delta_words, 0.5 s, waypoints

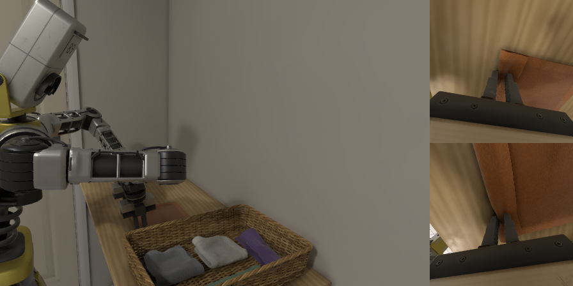R -237 515 914, 11 99 6, 87 -13 47, 13. L -315 513 1060, 11 99 5, 87 -12 47, 16. Base. Camera 532, 1 21 98, 100 -4 0

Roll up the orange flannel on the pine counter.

R left 2 down 4 near 2 tipnear 1 close 7 L left 2 down 2 near 2 close 8 B500500500
